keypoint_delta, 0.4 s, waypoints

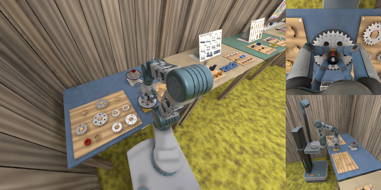R 33 577 455, 0 100 0, -96 0 26, 38, tips 0 -30 157, 28 0 157, 0 27 157, -29 0 157. Base. Camera 673, 0 76 65, 100 0 0

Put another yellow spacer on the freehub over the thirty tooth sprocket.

R499500499511500498493500505t500495500i506500500m500506500r494500500 B500500500
